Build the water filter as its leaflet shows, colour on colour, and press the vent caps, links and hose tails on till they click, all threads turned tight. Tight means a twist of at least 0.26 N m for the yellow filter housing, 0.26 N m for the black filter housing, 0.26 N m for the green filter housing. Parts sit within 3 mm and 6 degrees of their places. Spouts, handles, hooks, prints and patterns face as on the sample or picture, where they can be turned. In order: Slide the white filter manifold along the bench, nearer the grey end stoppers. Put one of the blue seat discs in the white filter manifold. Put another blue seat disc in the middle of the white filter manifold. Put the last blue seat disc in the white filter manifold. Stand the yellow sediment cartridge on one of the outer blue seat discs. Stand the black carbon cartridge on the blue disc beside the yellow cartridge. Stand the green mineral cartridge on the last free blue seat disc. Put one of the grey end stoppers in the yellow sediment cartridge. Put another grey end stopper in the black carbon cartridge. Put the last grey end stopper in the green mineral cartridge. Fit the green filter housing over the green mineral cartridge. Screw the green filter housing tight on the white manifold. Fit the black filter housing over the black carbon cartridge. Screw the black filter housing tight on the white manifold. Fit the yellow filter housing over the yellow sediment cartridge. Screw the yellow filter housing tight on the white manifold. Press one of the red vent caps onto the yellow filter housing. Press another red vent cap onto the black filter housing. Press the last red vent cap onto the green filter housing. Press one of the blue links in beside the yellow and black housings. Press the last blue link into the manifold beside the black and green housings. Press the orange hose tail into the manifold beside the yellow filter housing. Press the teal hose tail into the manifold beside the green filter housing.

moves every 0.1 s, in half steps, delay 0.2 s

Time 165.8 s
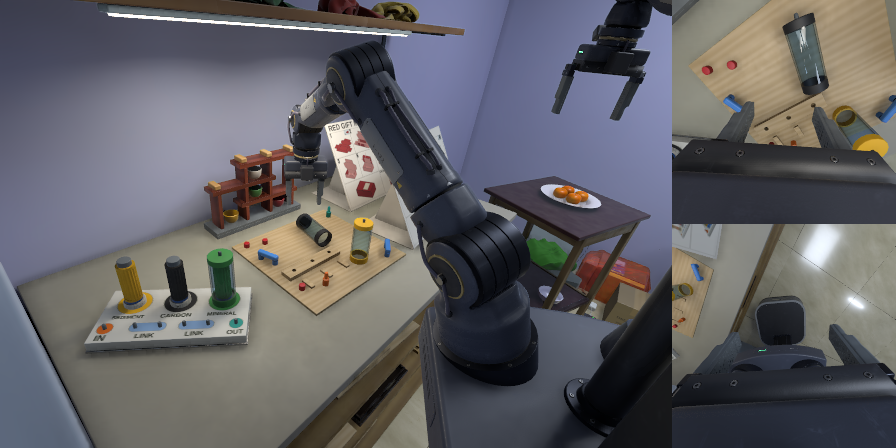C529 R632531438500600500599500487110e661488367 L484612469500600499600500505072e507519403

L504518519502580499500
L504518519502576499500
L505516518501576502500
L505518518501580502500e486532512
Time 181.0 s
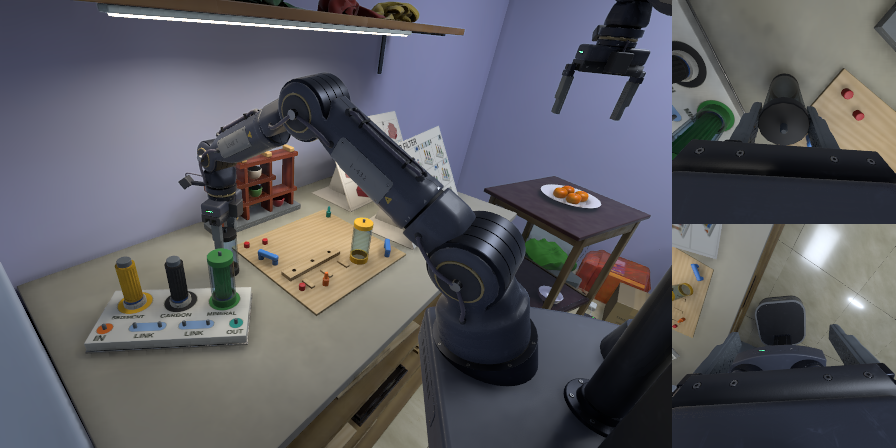C529 R632531438500600500599500487110e661488367 L437625435500600499524501597053e492527393

L493414483501474502500
L492412474502458499500
L487418467502444499500
L485430460500434500500
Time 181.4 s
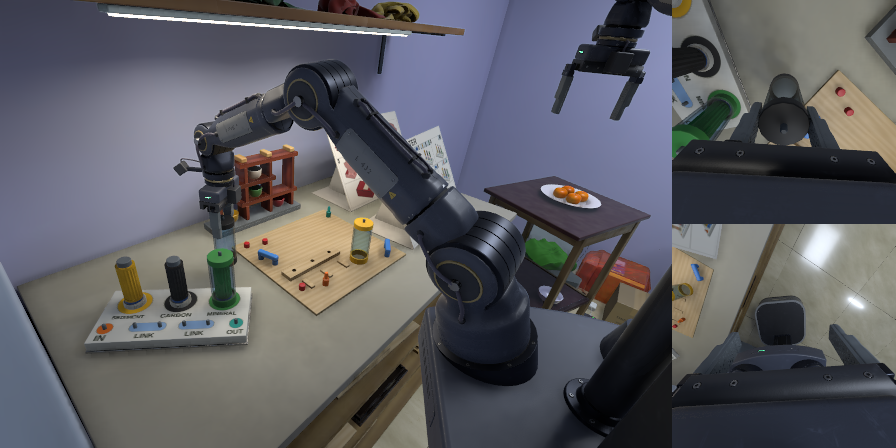C529 R632531438500600500599500487110e661488367 L437614434499600500515500599053e494522391

L483436458500428500500
L485444457500424500500
L483450454500422500500
L482458456500424500500
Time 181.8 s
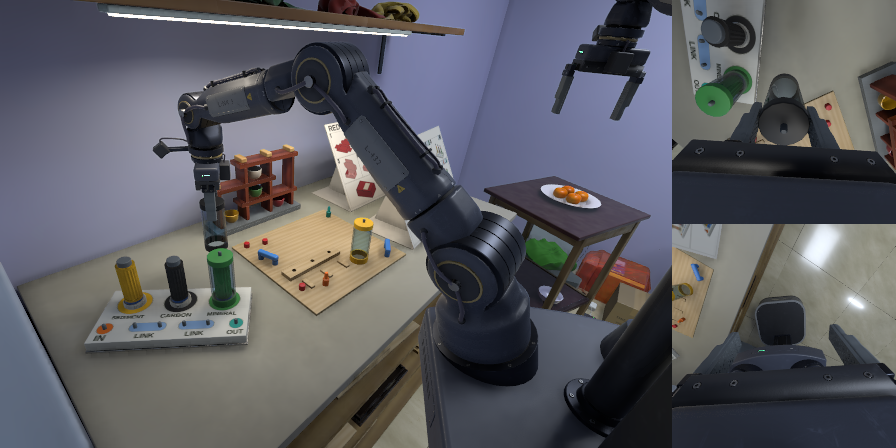C529 R632531438500600500599500487110e661488367 L433599427500600500470500595053e497516387

L481462455500424500500
L483466454500424500500
L483468454500424500500
L482468456500424500500
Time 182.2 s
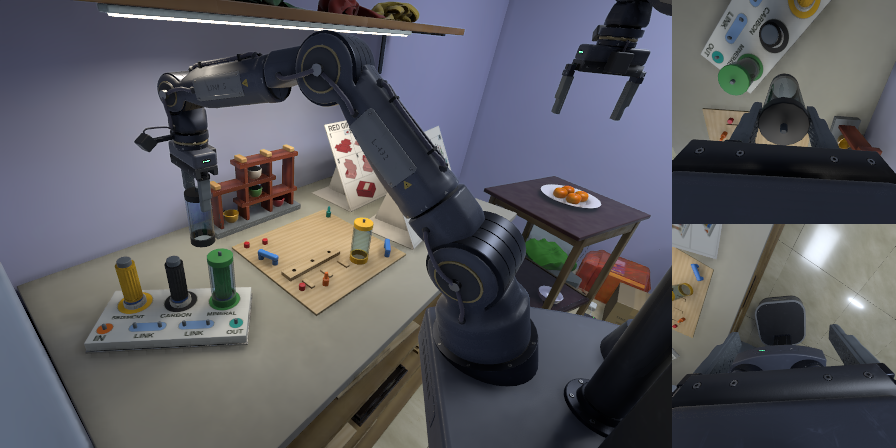C529 R632531438500600500599500487110e661488367 L429590418500600500424500564053e499513385

L481472455500424500500
L482478456500426500500
L485484460500430500500
L487492463500438500500
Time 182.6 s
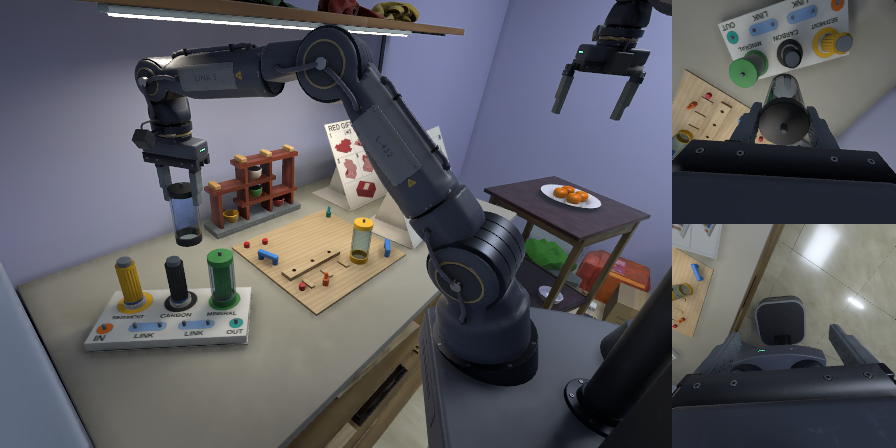C529 R632531438500600500599500487110e661488367 L425583407500600500400500508053e498512383

L489500466500446500500
L491508472500456500500
L494516480498468501500
L497522488498480501500
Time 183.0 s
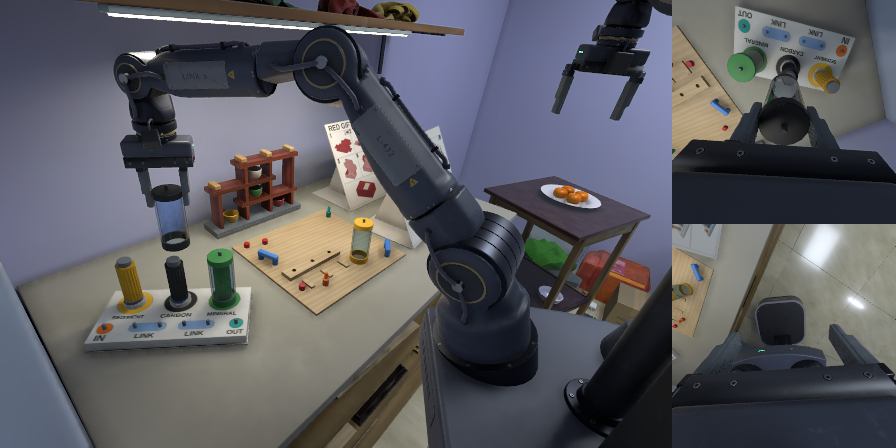C529 R632531438500600500599500487110e661488367 L422582401500600500405500469053e497513382

L500522493501490502500
L501512494
L502502496
hold
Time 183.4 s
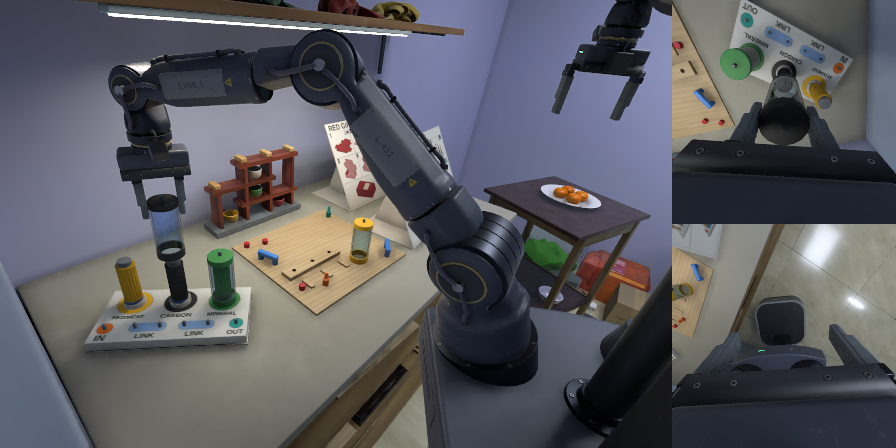C529 R632531438500600500599500487110e661488367 L421587399500600499411500453053e496514383

hold
L503502498499486498500
L503510498501472497500
L502522499501466497500
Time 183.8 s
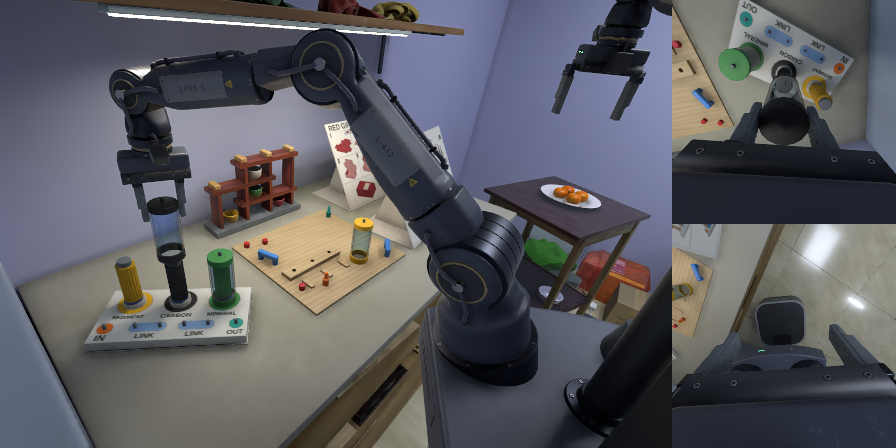C529 R632531438500600500599500487110e661488367 L421587398500600500412500453053e496514382

L502532499500466500500
L503550498500466500500
L503562498501468502500
L502568499501468502500
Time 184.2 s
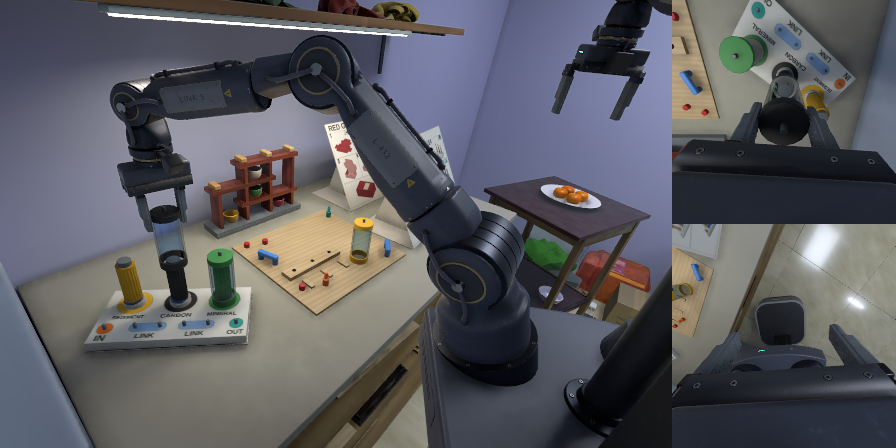C529 R632531438500600500599500487110e661488367 L421593398501600500426501433053e495516384

L502566499500466500500
L502556499500466500500
L502550496500468500500e487522506
L501534497501482502500
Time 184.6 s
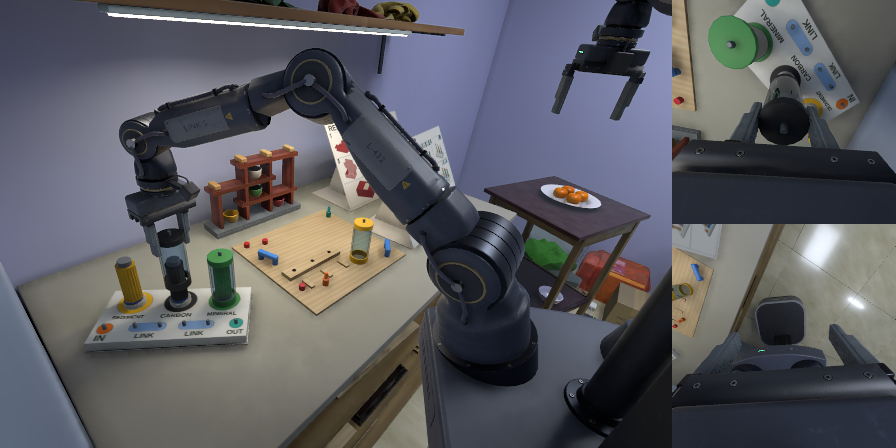C529 R632531438500600500599500487110e661488367 L421608399501600500445501417053e493520387

L502522496
L502514499
L502512499500500500500
L502512499
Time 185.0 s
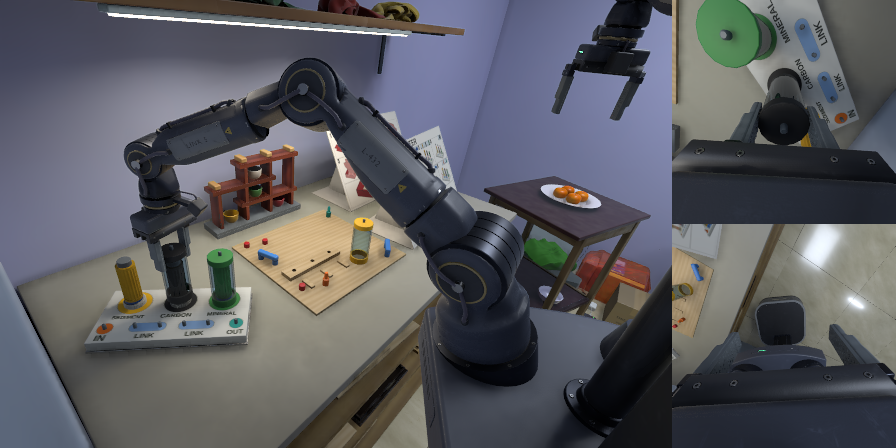C529 R632531438500600500599500487110e661489367 L421615398501600501454501411053e492523388

L503508498
L503504498
hold
hold
hold
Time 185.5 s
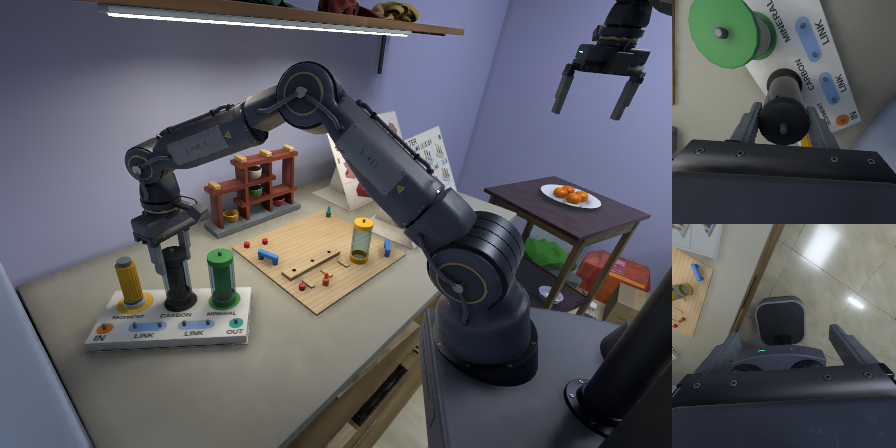C529 R632531438500600500599500487110e661489367 L421617398501600501455501411053e491525389

L503504498500534500500
L503502498500572500500
L503502498500600500500
L502502496500614500500
L502502496500624500500
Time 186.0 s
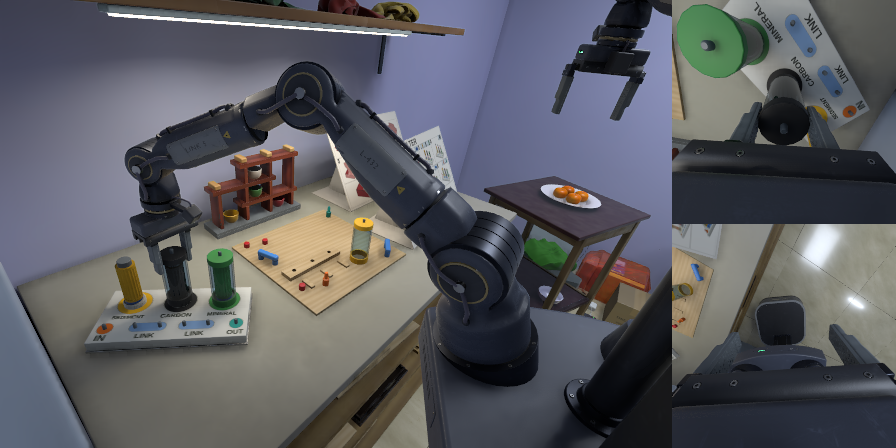C529 R632531438500600500599500487110e661489367 L421617398501600500435501424053e490525388

L502502496500626500500
L501502497500624500500
L501502497500626500500
L501502497500626500500
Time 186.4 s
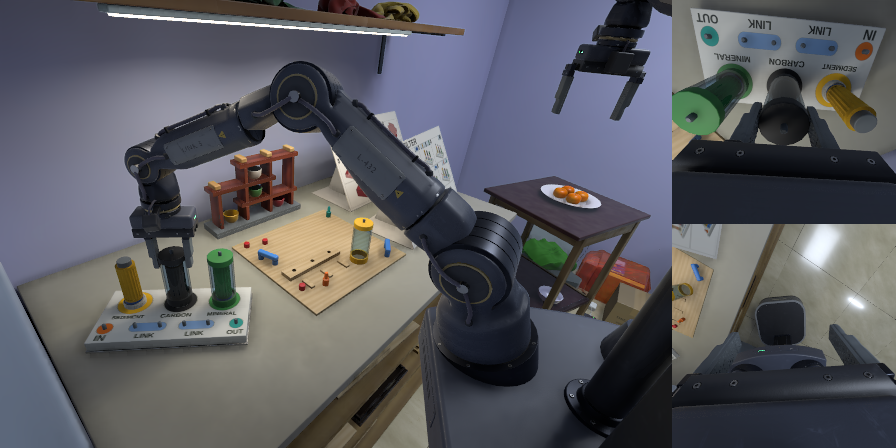C529 R632531438500600500599500487110e661489367 L421617398501600500400501497053e489524384

L501502497500626500500
L502502499500624500500
L502502499500624500500e491498472
L502502499500624500500
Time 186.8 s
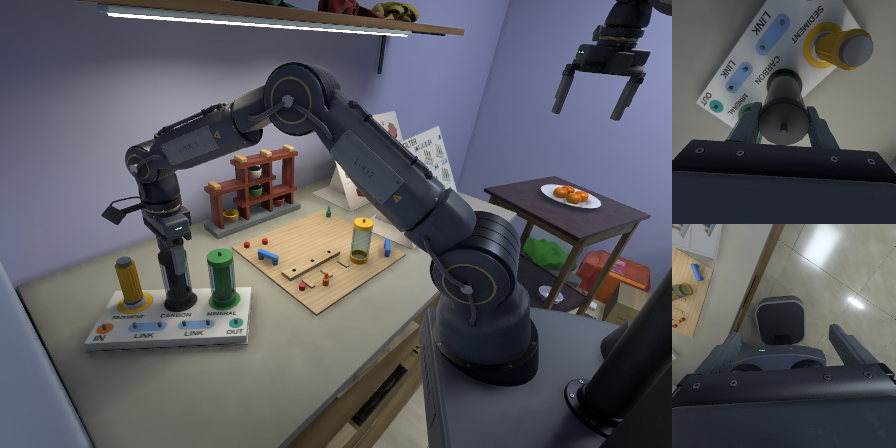C529 R632531438500600500599500487110e661489367 L421617398500600499435501576053e488523380

L502502499500624500500
L502502499500626500500
L502502499500626500500
L503502501500624500500
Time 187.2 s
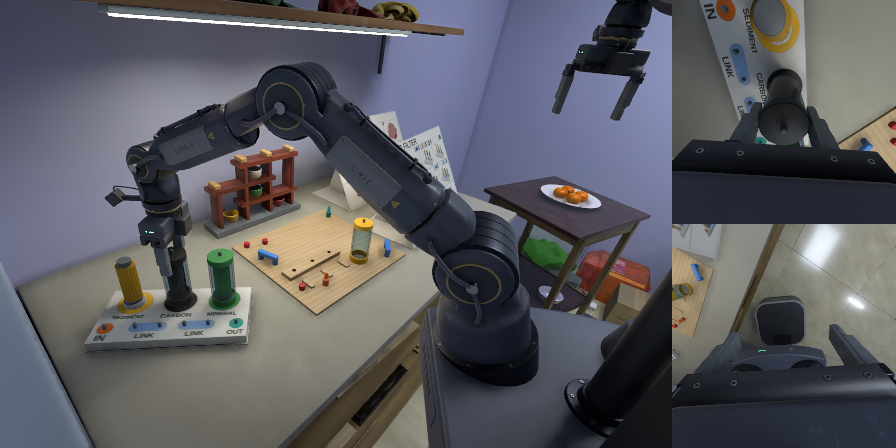C529 R632531438500600500599500487110e661488367 L420617398500600499518501598053e486523375

L503502501500624500500
L503502501500624500500
L503502501500624500500
L503502501500624500500
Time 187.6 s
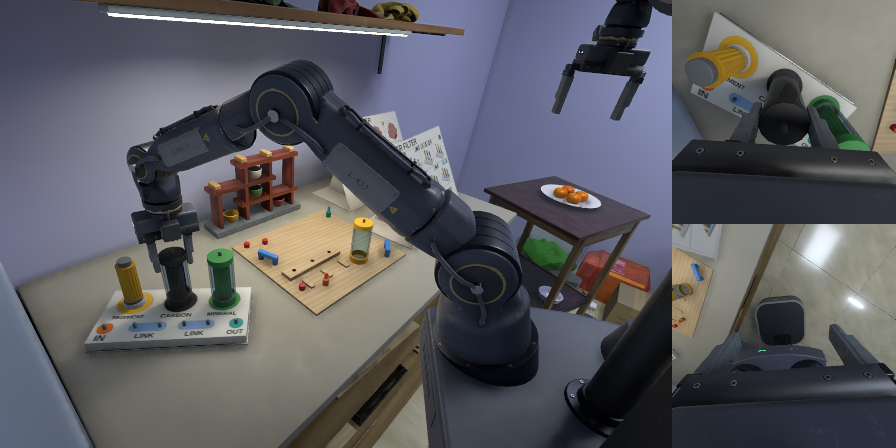C529 R632531438500600500599500487110e661488367 L420617399499600500593501538053e484523369

L504502499500626500500
L504502499500626500500e488510472
L504502499500626500500
L504502499500626500500
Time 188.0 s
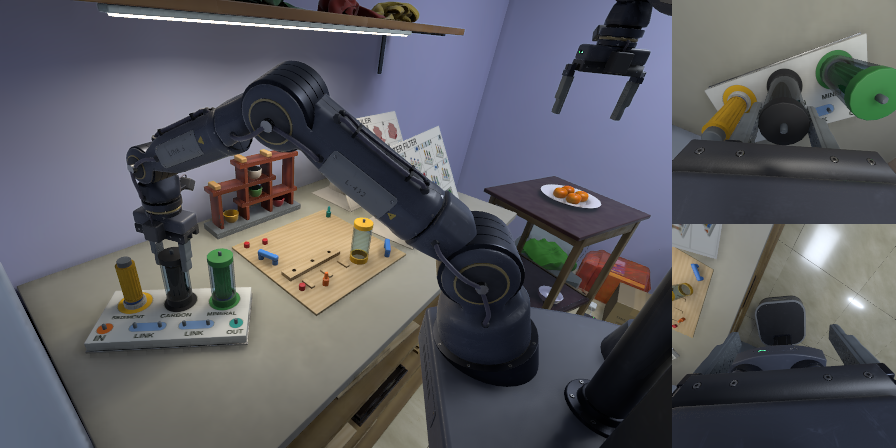C529 R632531438500600500599500487110e661488367 L421618399499600500593501463053e483523366

L504502499500624500500
L504502499500612500500
L503502498500600500500
L503502498500578500500
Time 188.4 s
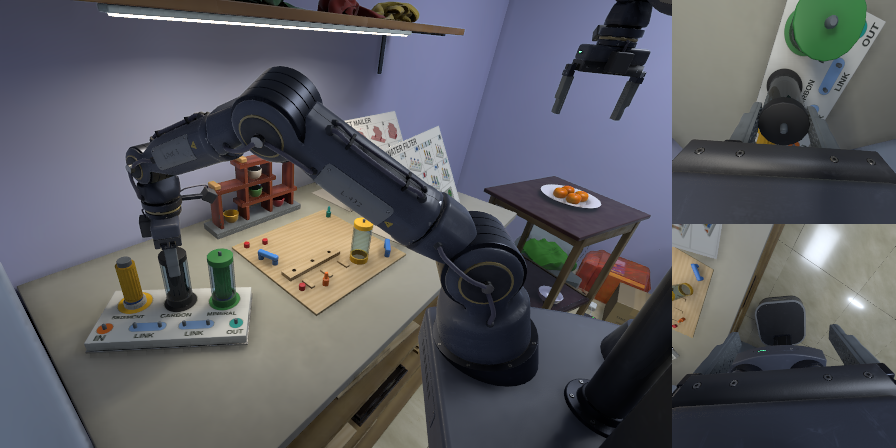C529 R632531438500600500599500487110e661488367 L421618399500600501520501402053e481526360

L503502498500556500500
L503502498500532500500
hold
hold
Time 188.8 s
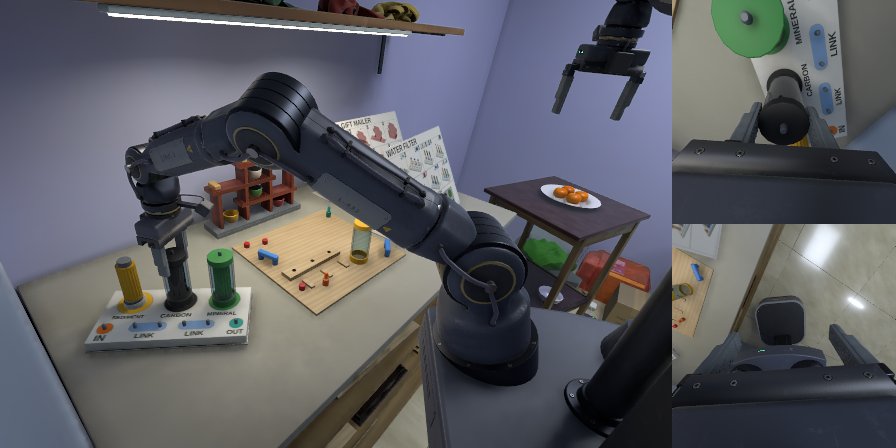C529 R632531438500600500599500487110e661488367 L421618398500600501473501404053e480527359

hold
L504502499500502500514
hold
hold
hold
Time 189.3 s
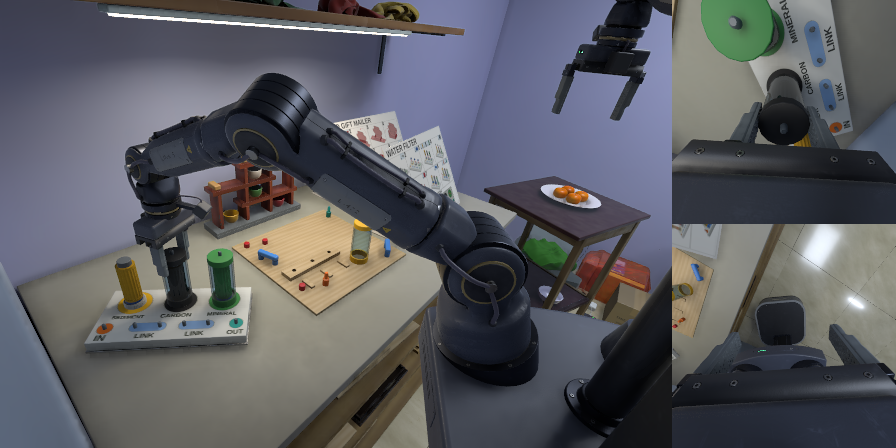C529 R632531438500600500599500487110e661488367 L421618398500600501468501405053e480527358

hold
hold
L501496497500482500500
L501496497500452500500
L501496497500420500500
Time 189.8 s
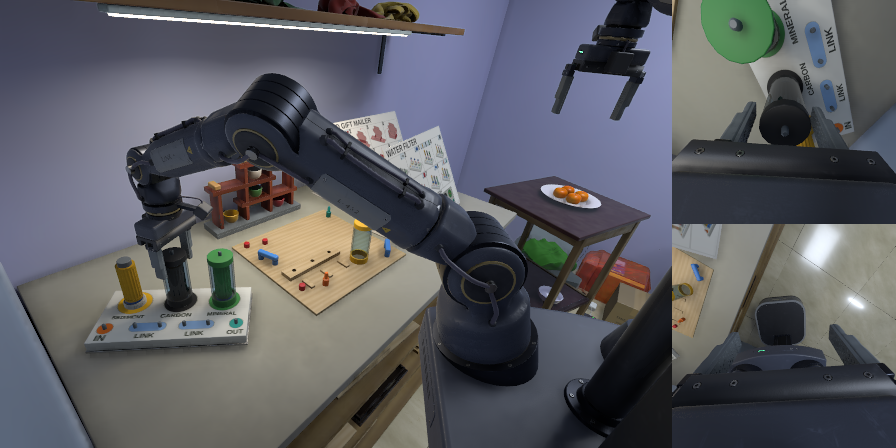C529 R632531438500600500599500487110e661488367 L421618399501600501469501405067e480527359

L501496497500398500500
L499496498500388500500
L499496498500386500500
L501496497500384500500e505496514
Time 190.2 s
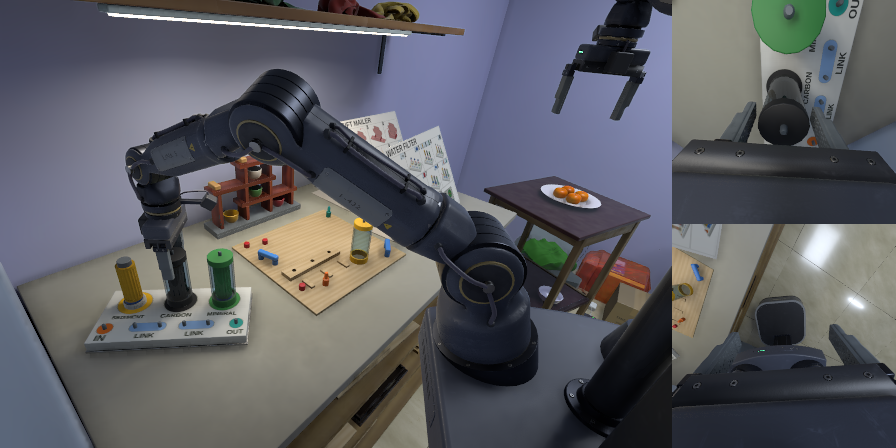C529 R632531438500600500599500487110e661488367 L421618398500600501519501402067e481526361

L502498499500384500500
L502498499500386500500
L501498497500384500500
L502498496500382500500
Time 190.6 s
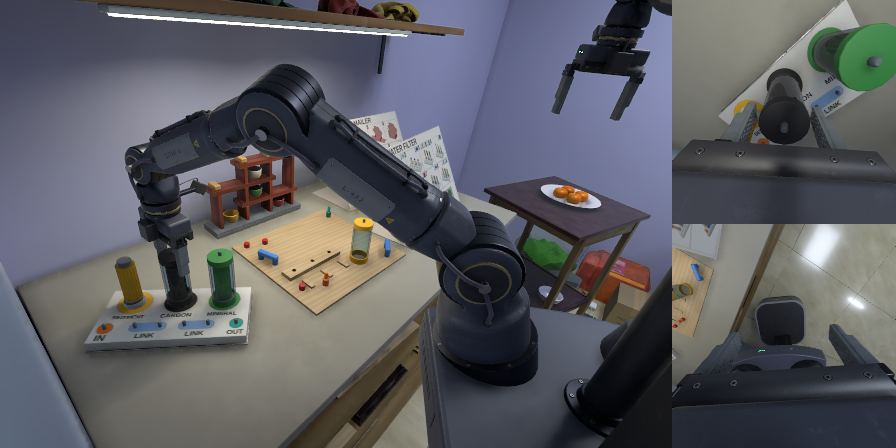C529 R632531438500600500599500487110e661488367 L420618399500600501585500448067e483524364

L503498498500382500500
L502498499500384500500
L501498497500386500500
L501498497500384500500
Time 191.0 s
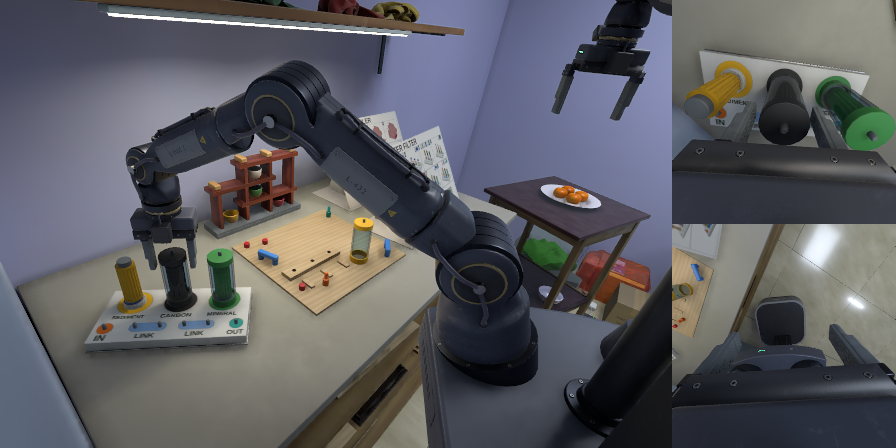C529 R632531438500600500599500487110e661488367 L421618399499600500592501538067e485523370

L502496499500386500500
L503496498500384500500
L502498496500386500500e503502515
L502500496500384500500
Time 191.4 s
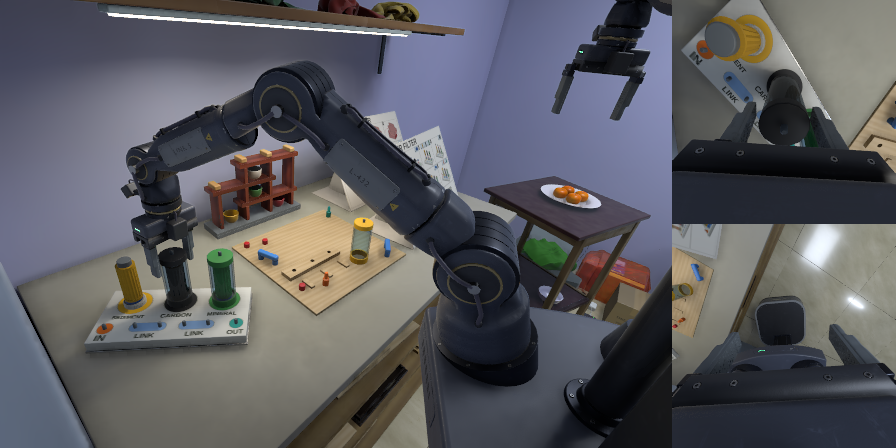C529 R632531438500600500599500487110e661488367 L420618399499600500543501590067e486523374

L501498497500384500500
L503498501500384500500
L503498498500386500500
L503498498500384500500
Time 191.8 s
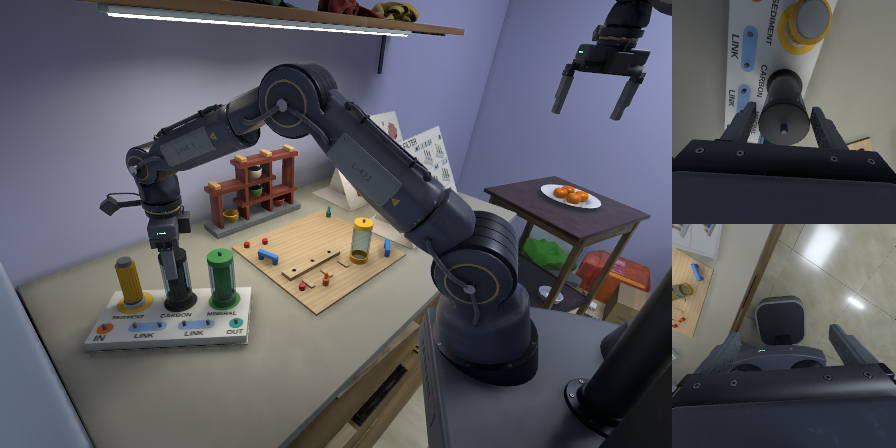C529 R632531438500600500599500487110e661488367 L420618398500600499452501588067e487523379

L501498497500384500500
L502498499500384500500
L501498497500384500500
L502498499500382500500
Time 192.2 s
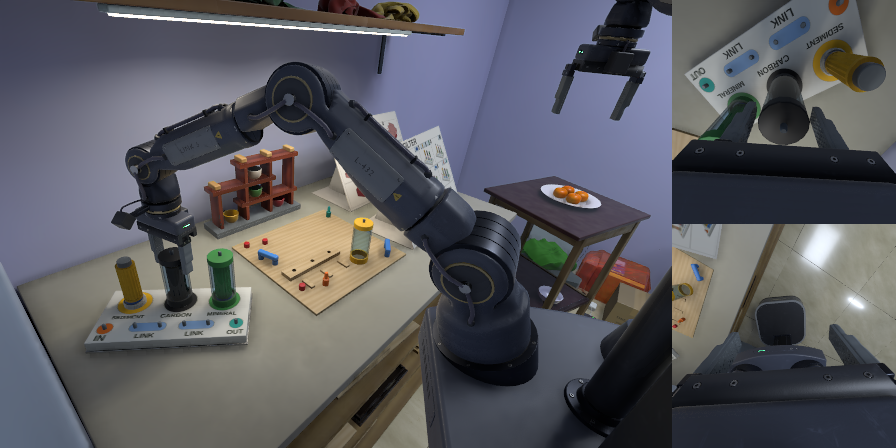C529 R632531438500600500599500487110e661488367 L421618398501600499406501533067e488524382

L502498499500384500500
L503498498500392500500
L503498498500400500500e505502511
L501498497498420501500
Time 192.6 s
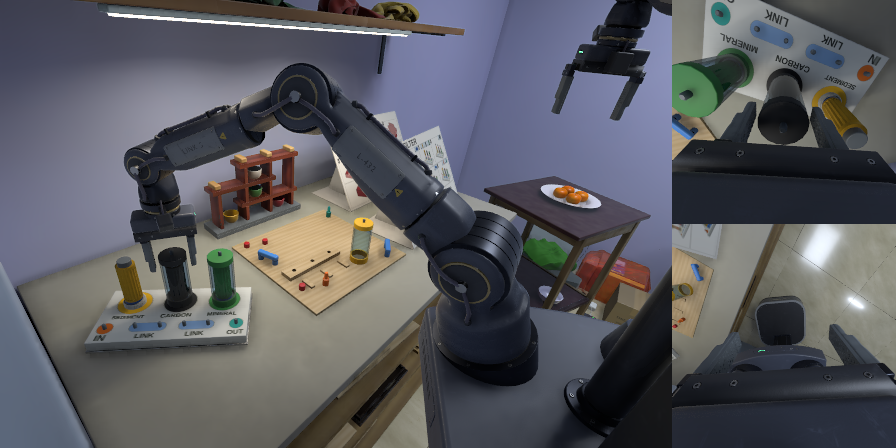C529 R632531438500600500599500487110e661488367 L420618399501600500418501443067e490525388

L501498497498438501500
L502498499501460502500
L501498497501482502500
L502496499
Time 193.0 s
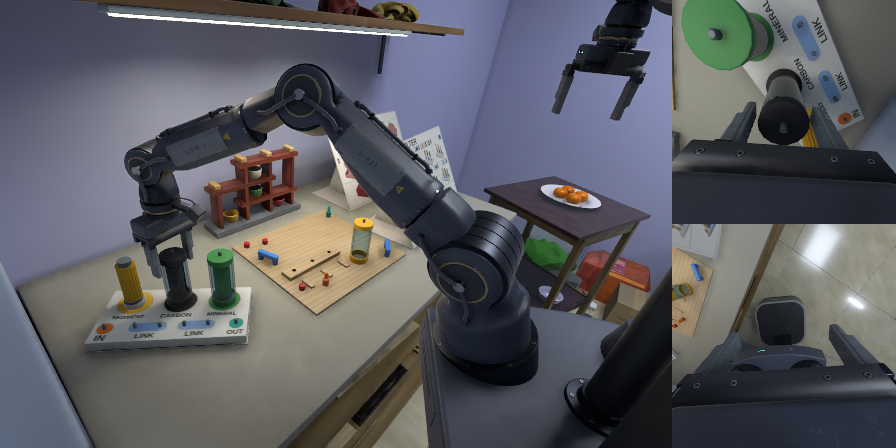C529 R632531438500600500599500487110e661488367 L421618399501600500458500409067e491525389

L503498498500500500500
hold
L501498497500500500482
hold
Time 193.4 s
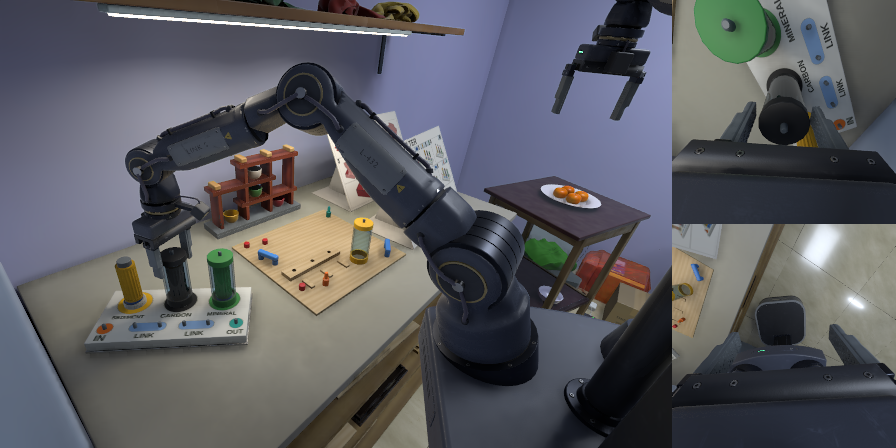C529 R632531438500600500599500487110e661488367 L421618399500600500463501407067e491525389

hold
L503498498
hold
hold
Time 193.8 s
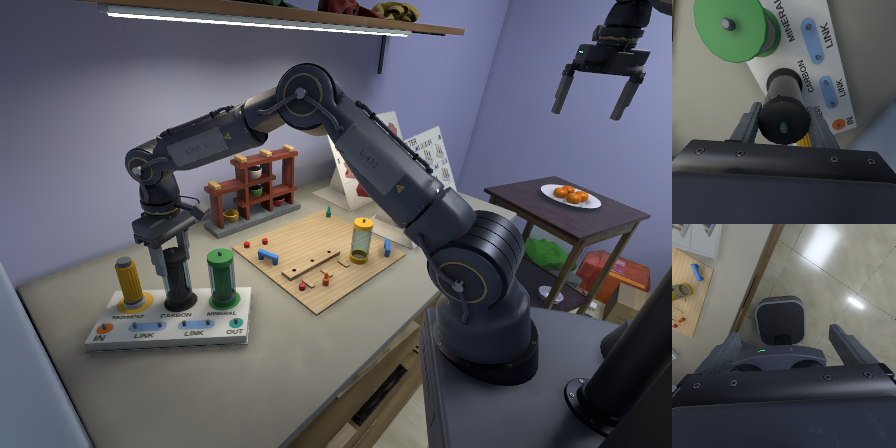C529 R632531438500600500599500487110e661488367 L420618399501600500463501407053e491525389

L503498498500518500496
L503498498500548500500
L503500498500580500500
L502502496500602500500
L502502496500614500500
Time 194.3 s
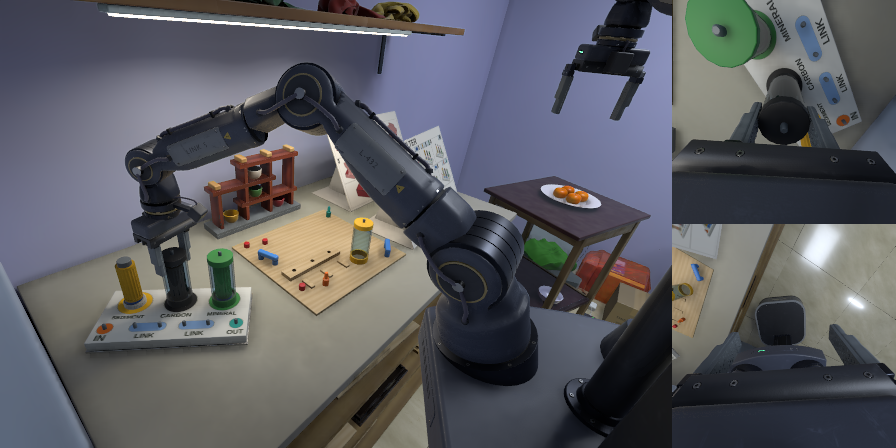C529 R632531438500600500599500487110e661488367 L420618399501600500449500414053e490525389

L502502496500616500500
L502502496500616500500
L502502496500618500500
L501502497500614500500
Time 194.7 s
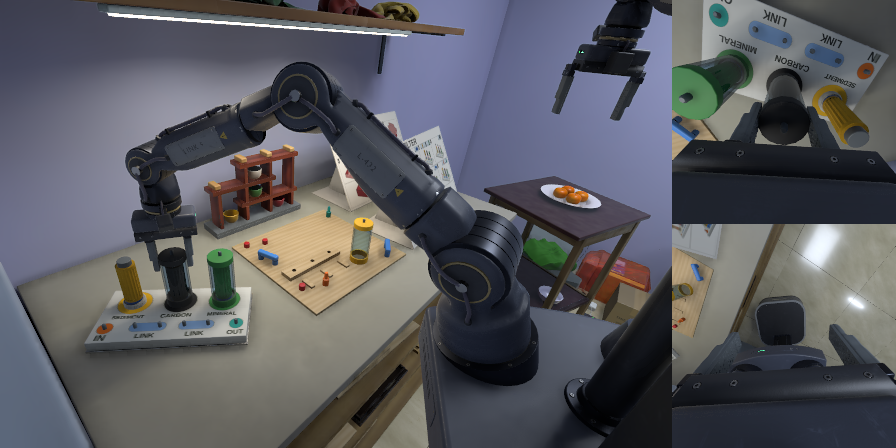C529 R632531438500600500599500487110e661488367 L421618399501600500404501473053e489524385

L501502497500616500500
L501502497500616500500
L501502497500614500500e490500475
L501502497500616500500
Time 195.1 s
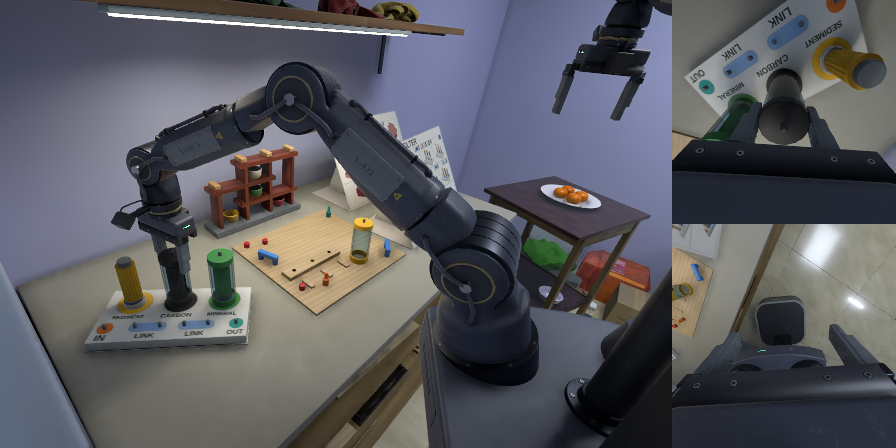C529 R632531438500600500599500487110e661488367 L421618399500600499416501555053e488523381

L501502497500618500500
L499502498500618500500
L499502498500616500500
L499502498500616500500
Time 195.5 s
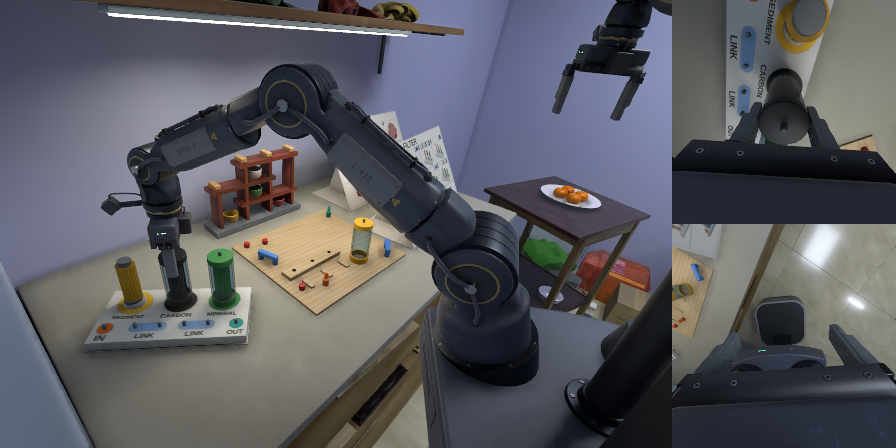C529 R632531438500600500599500487110e661488367 L421618398500600499494501600053e486523375

L499502498500618500500
L499502498500618500500
L500502500500616500500
L500502500500614500500
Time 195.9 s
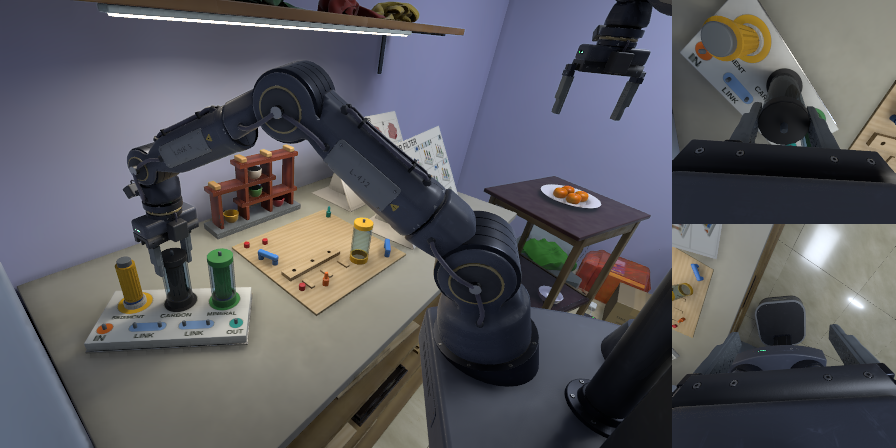C529 R632531438500600500599500487110e661488367 L421618398499600500563501578053e485523372

L500502500500618500500e489508473
L500502500500616500500
L500502500500616500500
L502502499500618500500
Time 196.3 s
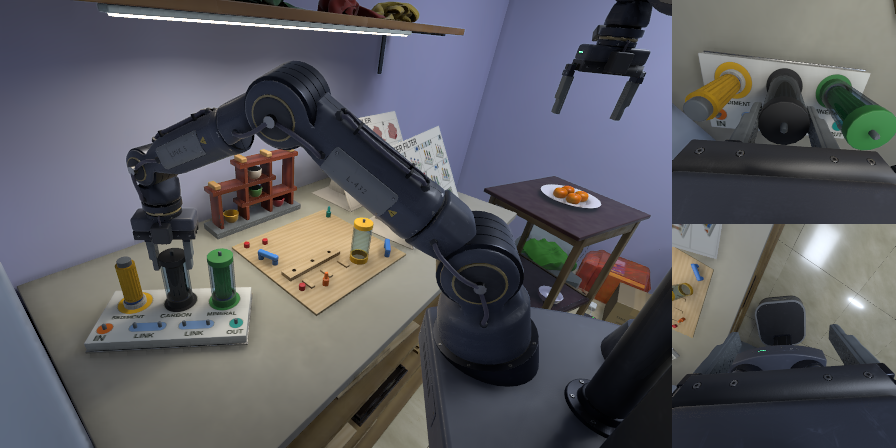C529 R632531438500600500599500487110e661488367 L421618398499600500600501506053e484523368

L503502501500616500500
L503502501500620500500
L503502501500616500500
L502502499500610500500
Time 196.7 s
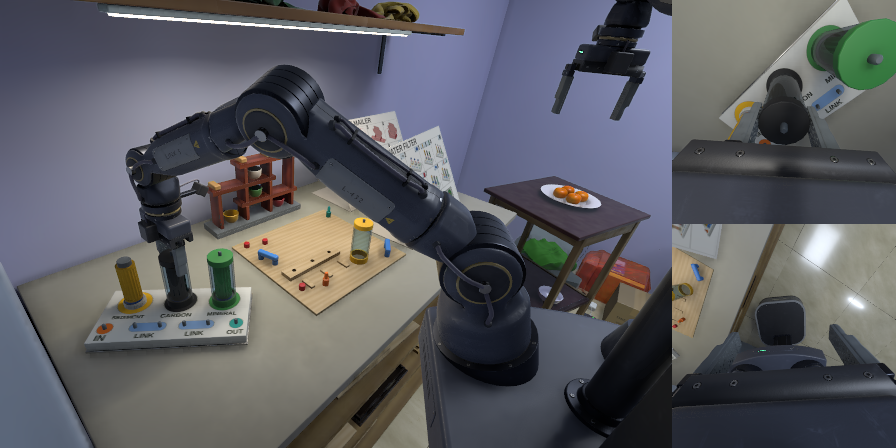C529 R632531438500600500599500487110e661488367 L420618398500600500563500423053e482525363

L502502499500600500500
L503502498500584500500
L503502498500564500500
L503502498500542500500
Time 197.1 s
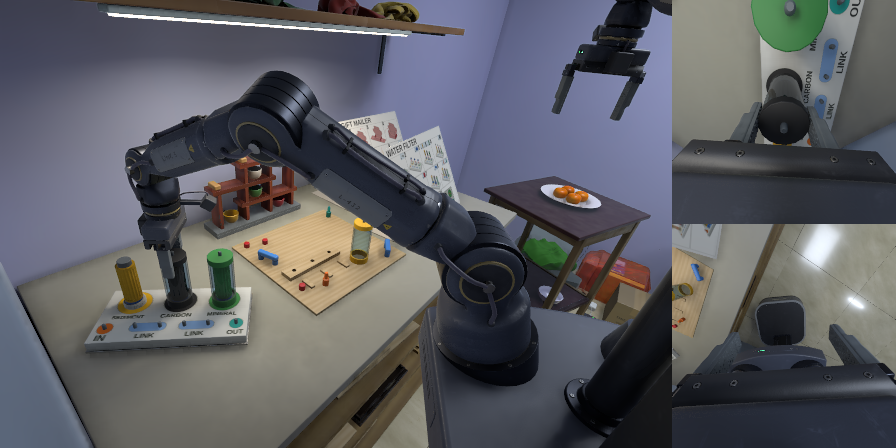C529 R632531438500600500599500487110e661488367 L420618398500600500501500400053e480527360

hold
hold
hold
L503502498500500500514
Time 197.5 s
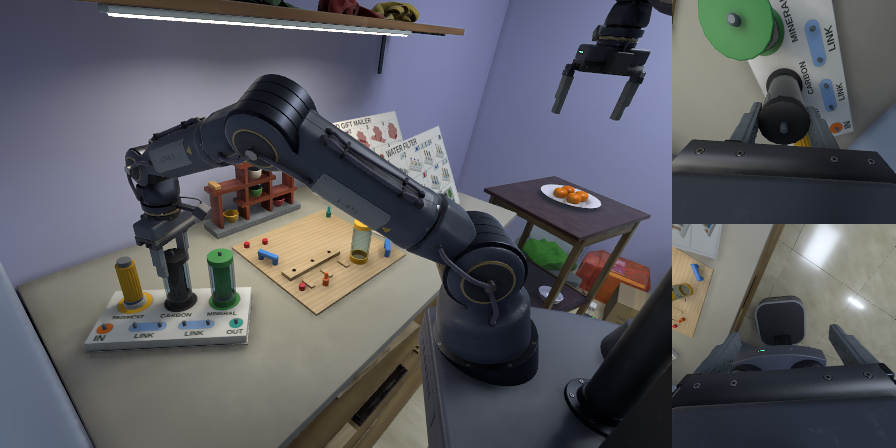C529 R632531438500600500599500487110e661488367 L420619399500600500468501405053e480527359

hold
hold
hold
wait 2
L502496499500482500500
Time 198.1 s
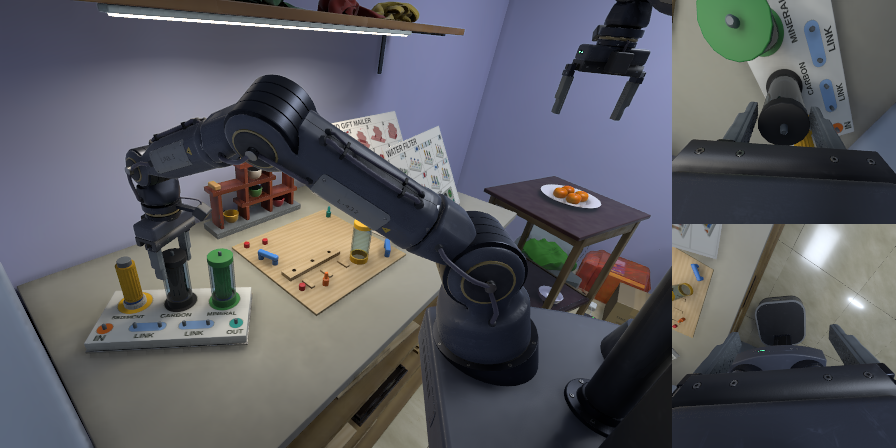C529 R632531438500600500599500487110e661488367 L421619398501600500468501405067e480527359

L502496499500450500500e499502503
L502496499500418500500
L501496497500400500500
L501496497501388502500
